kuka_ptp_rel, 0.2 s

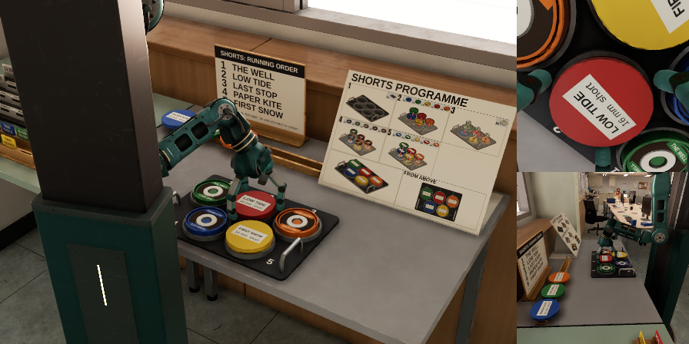R joints 33 -17 122 -32 -81 -126, 248 -176 38, 0 0 -100, -3 100 0, 115, tips 0 -66 152, 56 33 152, -57 33 152. Torso joints 717. Base. Camera -1024 -560 954, 81 24 -53, 26 -96 -2

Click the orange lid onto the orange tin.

PTP_REL {A1 0.05, A2 0.31, A3 2.13, A4 0.20, A5 -2.05, A6 -1.36}
